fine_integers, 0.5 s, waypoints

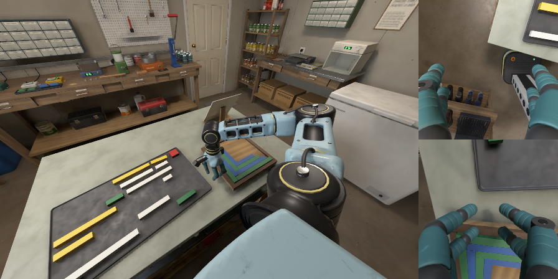R 343 -348 82, -9 1 -100, 98 -20 -9, 28, tips 19 -22 131, 19 22 131, -19 22 131, -19 -22 131. L 393 411 303, 0 0 -100, 0 -100 0, 112, tips 19 66 131, 19 -66 131, -19 -66 131, -19 66 131. Base. Head -47 42. Camera 109 -61 616, 50 -55 -67, -73 -68 0
34335,-34783,8153,-23751,-19443,975,2810,1856,-2206,13130,1857,2224,13149,-1857,2199,13094,-1857,-2202,13086,39313,41098,30331,-31415,-2,29,11170,1858,6610,13104,1857,-6610,13103,-1857,-6608,13104,-1857,6613,13102,0,0,0,-8247,7325

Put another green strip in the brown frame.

37547,-20776,6772,-23890,-20411,111,2764,1856,-2177,13133,1857,2214,13154,-1857,2102,13083,-1857,-2154,13077,39319,41126,30316,-31421,-3,25,11170,1858,6610,13104,1857,-6610,13103,-1857,-6608,13104,-1857,6614,13101,-1,24,-1,-8239,7327
